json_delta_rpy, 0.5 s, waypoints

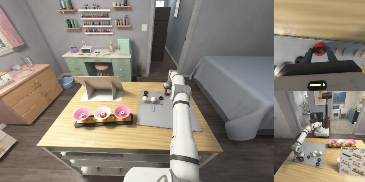R 796 -137 849, -1 0 -100, 10 -100 0, 47. Base. Camera 9 153 1514, 78 2 -63, 3 -100 0

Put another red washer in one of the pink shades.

{"arm": {"position": {"x": -13.1, "y": 30.7, "z": 62.9}, "grip": 0.39}}
